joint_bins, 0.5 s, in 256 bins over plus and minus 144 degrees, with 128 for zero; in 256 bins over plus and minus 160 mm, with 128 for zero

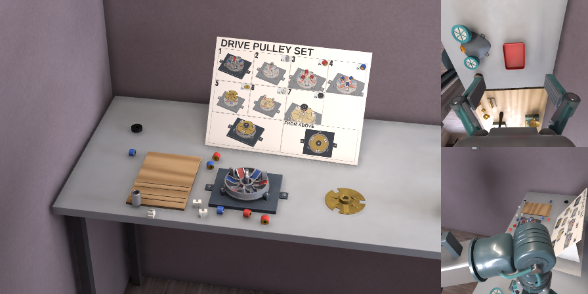R joints 68 100 210 78 0 -100 -68, 324 -682 291, 0 0 -100, 0 -100 0, 96. Torso joints 673. Base. Camera 658 975 1185, 16 -80 -58, -98 -20 0

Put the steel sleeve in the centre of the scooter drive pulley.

128 128 128 128 128 128 128 255 128 215 131 128
